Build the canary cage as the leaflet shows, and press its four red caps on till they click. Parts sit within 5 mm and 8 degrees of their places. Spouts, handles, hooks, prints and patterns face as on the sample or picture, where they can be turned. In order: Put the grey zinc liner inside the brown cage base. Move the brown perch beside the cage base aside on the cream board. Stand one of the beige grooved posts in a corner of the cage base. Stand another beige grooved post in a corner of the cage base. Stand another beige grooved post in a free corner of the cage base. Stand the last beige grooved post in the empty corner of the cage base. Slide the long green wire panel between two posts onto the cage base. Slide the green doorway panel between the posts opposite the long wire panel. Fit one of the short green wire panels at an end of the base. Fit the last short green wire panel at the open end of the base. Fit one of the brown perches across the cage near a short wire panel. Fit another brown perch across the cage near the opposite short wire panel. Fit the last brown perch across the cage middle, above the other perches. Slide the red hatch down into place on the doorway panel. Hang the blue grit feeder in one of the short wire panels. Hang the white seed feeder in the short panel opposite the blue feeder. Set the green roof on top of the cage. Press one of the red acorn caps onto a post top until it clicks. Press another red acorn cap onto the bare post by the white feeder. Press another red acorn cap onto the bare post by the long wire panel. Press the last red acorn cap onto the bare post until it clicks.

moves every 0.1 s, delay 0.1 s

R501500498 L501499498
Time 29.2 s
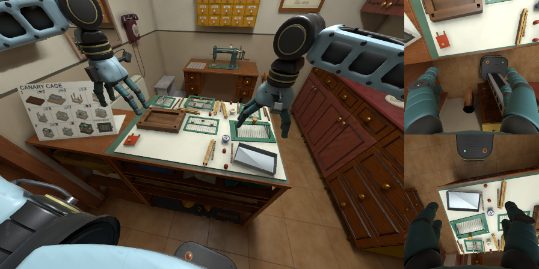C546 R547569327500600500406500533112t519434631i519566631m481566631r481434631e593526267 L441560342500600500594500467112t519566631i519434631m481434631r481566631e395519281 E519546

E490506
E467520
E441535
E427543
R501499499 E435538
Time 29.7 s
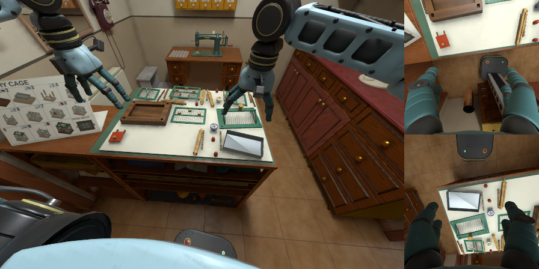C551 R532568334500600500402500519112t519434631i519566631m481566631r481434631e587524282 L425558332500600500598500481112t519566631i519434631m481434631r481566631e389517266 E511551

hold
hold
hold
hold
hold
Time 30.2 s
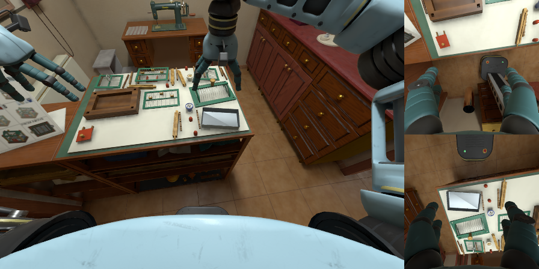C557 R513566339500600500400500500112t519434631i519566631m481566631r481434631e576522298 L407556318500600500600500499112t519566631i519434631m481434631r481566631e384515246 E500557

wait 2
B501502501
B504508503
B510518507
B515530511
B520540515
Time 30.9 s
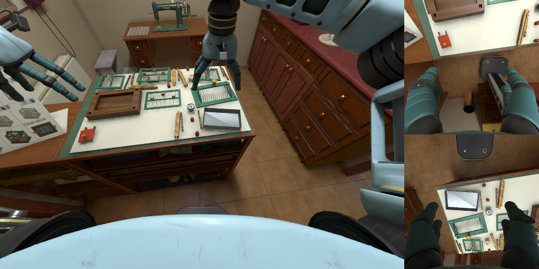C557 R512565340500600500400500500112t519434631i519566631m481566631r481434631e574522299 L407555318500600500600500500112t519566631i519434631m481434631r481566631e383515247 E500557

B524548517
L496501499 B527553519
B528556521
B528557522
B527556521
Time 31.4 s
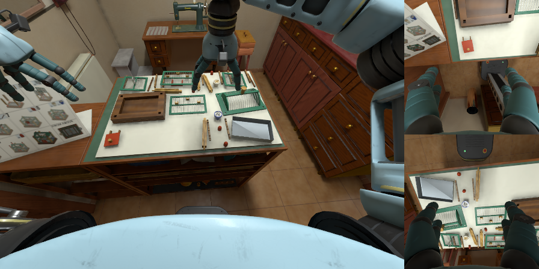C557 R513566339500600500400500500112t519434631i519566631m481566631r481434631e576522298 L407556318500600500600500500112t519566631i519434631m481434631r481566631e384515246 E500557

B526552519
B523546517
B520539514
B515529511
R504499497 B509518507
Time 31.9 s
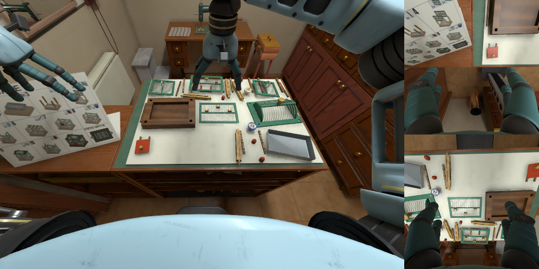C557 R513566339501600500400501500112t519434631i519566631m481566631r481434631e578522297 L408556318501600500600499500112t519566631i519434631m481434631r481566631e386515245 E500557

hold
hold
hold
hold
hold
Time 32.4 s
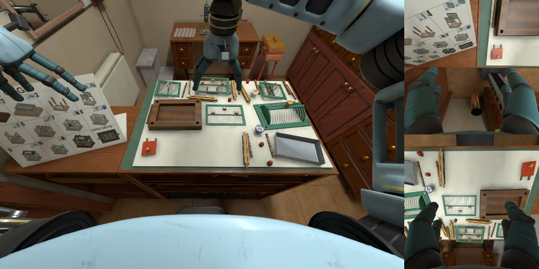C557 R513565339500600500400500500112t519434631i519566631m481566631r481434631e576522298 L408555318500600500600500499112t519566631i519434631m481434631r481566631e384515246 E500557

hold
hold
hold
hold
hold
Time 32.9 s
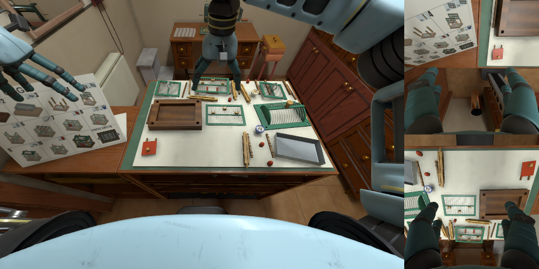C557 R513566339500600500400500500112t519434631i519566631m481566631r481434631e577522298 L407556318500600500600500500112t519566631i519434631m481434631r481566631e385515246 E500557

hold
hold
hold
hold
hold
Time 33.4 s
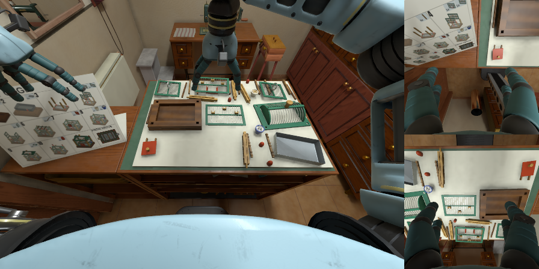C557 R513566339500600500400500500112t519434631i519566631m481566631r481434631e576522298 L407556318500600500600500500112t519566631i519434631m481434631r481566631e384515246 E500557

hold
hold
E493501
E472501
E441500
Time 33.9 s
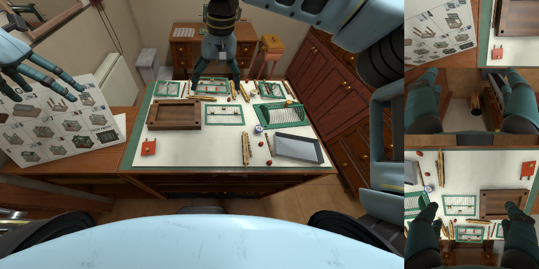C557 R511565339500600500400500499112t519434631i519566631m481566631r481434631e575522299 L406556317500600500600500501112t519566631i519434631m481434631r481566631e384515244 E499557

E407500
E381500
E368500
E370500
E387500
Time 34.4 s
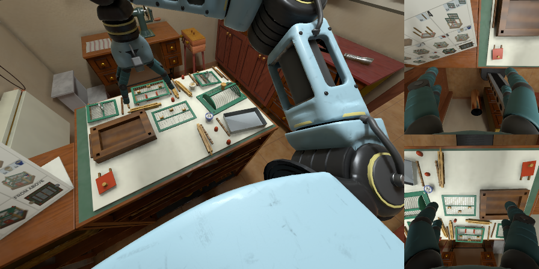C557 R455565329500600500415500447112t519434631i519566631m481566631r481434631e531522328 L377556255500600500585500552112t519566631i519434631m481434631r481566631e395515182 E468557

E418500
hold
hold
hold
hold
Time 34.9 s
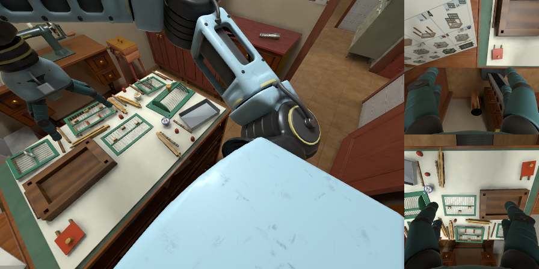C557 R425566307500600500438500421112t519434631i519566631m481566631r481434631e496522332 L377556211500600500562500579112t519566631i519434631m481434631r481566631e419515149 E448557

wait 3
Rt500499500i500501500m500501500r500499500
Rt500492497i500508497m500508497r500492497
Rt500483491i500518491m500518491r500482491
Rt500476485i500524485m500524485r500476485
Rt500479485i500522484m500522484r500478484
Rt500487489
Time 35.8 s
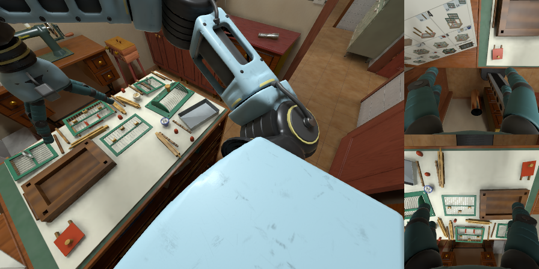C557 R424566307500600500439500421112t519418623i519580625m481580625r481420625e496522332 L377556210500600500561500579112t519566631i519434631m481434631r481566631e420515148 E448557

hold
hold
hold
R513500510498502499500t500510507i500490507m500490507r500510507 L500497484504495499500
R526501521497505497500t500513508i500487508m500487508r500513508 L499497470509490496500
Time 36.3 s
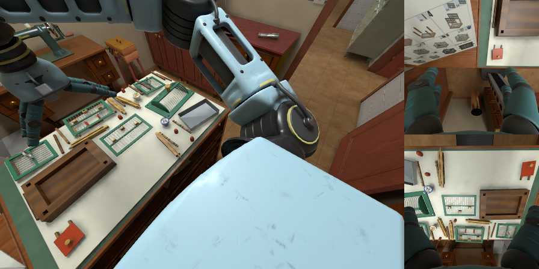C557 R424566307500600500439500421112t519406613i519594613m481594613r481406613e496522332 L377556210500600500561500579112t519566631i519434631m481434631r481566631e420515148 E448557

R541510534495508496500t500513509i500488508m500488508 L501508465513488493500e504546468
R552519542494509495500t500512508i500488507m500488507r500512507 L504521472516490490500e505551470
R558529548493510494500t500510507i500489507m500489507r500511507 L507528488514495490500e504539480
R561536551493509493500t500508504i500488506m500488506r500513507 L510529506512500491500e500528490
R562540552494509493500t500504502i500495503m500495503r500503502 L515530527510508492500e491520501
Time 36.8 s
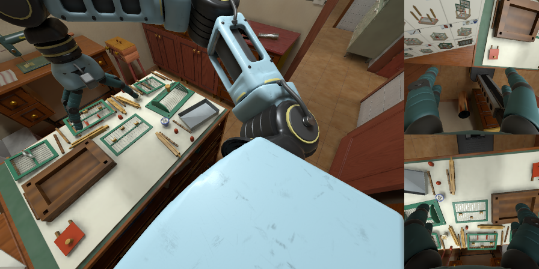C557 R439570319504600494432498427112t519424626i519578624m481578624r481422624e510527343 L377560201508598518550481584112t519566631i519434631m481434631r481566631e421531138 E448557

R562542551495508493500t500508503i500492504m500492504r500507503 L520530544509514494500e485508510
R562542549496507494500t500518506i500476507m500476507r500523507 L522525553506518496500e484486518
R561543548497506495500t500503501i500496502m500496502r500505502 L523517555502519499500
R561545548498504496500t500493498i500506498m500506498r500495499 L524509554498520503500
R561546547498503497500i500513496m500513496r500488496 L525504553495521507500
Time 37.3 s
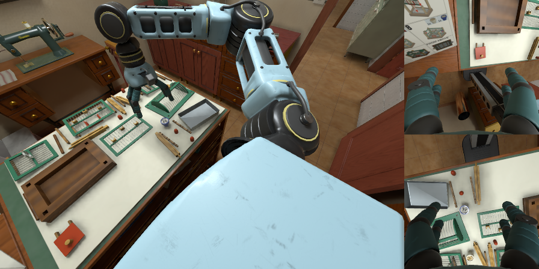C557 R462586338511598486424499435104t519439632i519559632m481559632r481440631e533537350 L383571215520595524561469573112t519566631i519434631m481434631r481566631e418530141 E448557

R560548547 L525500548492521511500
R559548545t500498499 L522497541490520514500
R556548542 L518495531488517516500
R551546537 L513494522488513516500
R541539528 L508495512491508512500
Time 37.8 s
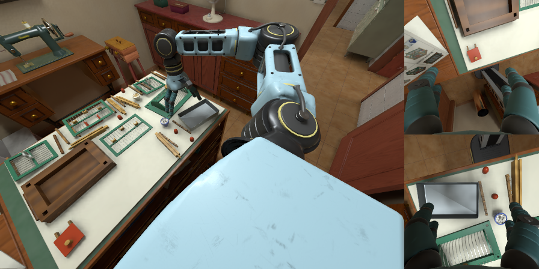C557 R487607358513598483422499437112t519428628i519572628m481572628r481428628e555548348 L392571233508599506583490555112t519566631i519434631m481434631r481566631e416508160 E448557

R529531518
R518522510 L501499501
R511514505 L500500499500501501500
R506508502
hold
